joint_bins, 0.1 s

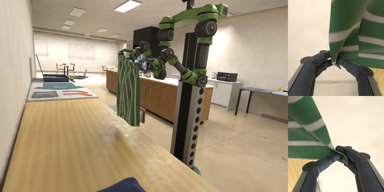R joints -11 -1 142 -9 -96 8, 572 -172 1352, 100 -2 -9, 9 0 100, 0, tips 0 2 139, 12 8 146, -12 6 146. L joints -15 -6 133 -10 -83 11, 580 142 1286, 100 -2 -9, -9 0 -100, 0, tips 0 7 142, 12 -7 144, -12 -9 145. Torso joints 835. Base. Camera 1131 1012 1309, -56 -81 -21, -83 55 7

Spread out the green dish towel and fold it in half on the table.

128 127 130 128 128 128 0 128 128 128 128 128 128 128 128 128 127 127 130 128 128 128 0 128 128 128 128 128 128 128 128 128 128 124 128 128
